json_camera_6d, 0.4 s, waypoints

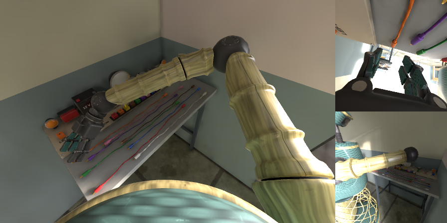R -370 160 539, -53 85 0, 75 47 -46, 54. Base. Camera 566, 0 -68 -74
{"arm": {"position": [-0.370, 0.160, 0.539], "rotation": [0.390, 0.240, 0.889, 0.753, 0.473, -0.458], "gripper": 0.054}, "base": [0.000, 0.000, 0.000]}

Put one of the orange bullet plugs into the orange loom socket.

{"arm": {"position": [-0.371, 0.162, 0.543], "rotation": [0.389, 0.237, 0.890, 0.753, 0.475, -0.456], "gripper": 0.024}, "base": [0.000, 0.000, 0.000]}
